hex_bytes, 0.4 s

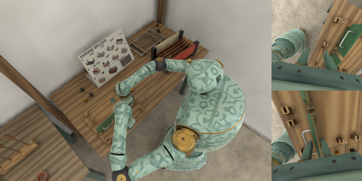R -107 1013 515, -2 100 1, -72 -2 69, 26. L -88 923 325, 1 100 0, -81 0 59, 44. Base. Camera 1912, -3 85 52, 100 4 0

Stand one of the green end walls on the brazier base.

80980A800800800800FFF80080080080080080099D800800800
